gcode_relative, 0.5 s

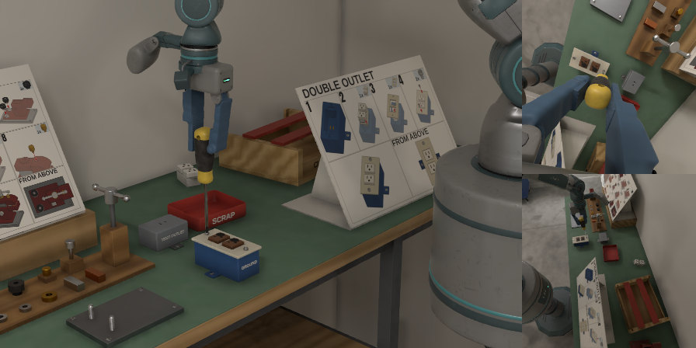R 434 394 1087, 4 3 -100, 97 24 4, 31. Base. Camera -756 1248 1555, 72 -60 -34, -65 -76 -1

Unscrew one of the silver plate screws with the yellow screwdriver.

G91 G1 X-3.3 Y9.8 Z1.9 A0.7 B-0.1 C33.7 S0.0
